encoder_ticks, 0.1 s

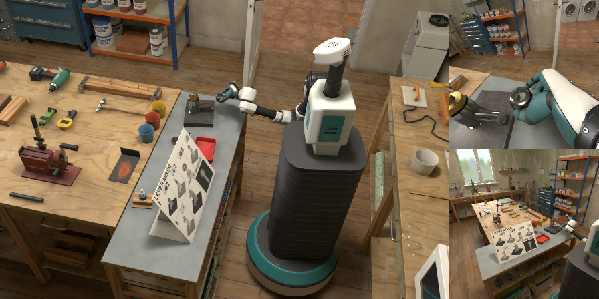R joints 3 17 114 -29 -81 113, 464 -417 104, 72 -9 -69, -11 -99 1, 31, tips 14 16 124, 14 79 125, 6 45 62, -10 43 56, -22 41 51. Torso joints 371. Base. Camera 431 1444 1607, 0 -70 -72, -100 -3 2
2077,2238,3350,1715,1124,3329,31,14,16,124,14,79,125,6,45,62,-10,43,56,-22,41,51,371,0,0,2048

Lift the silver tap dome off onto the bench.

2037,2188,3298,1637,1186,3396,16,17,54,112,20,40,112,6,45,63,-10,43,56,-21,41,51,371,0,0,2048
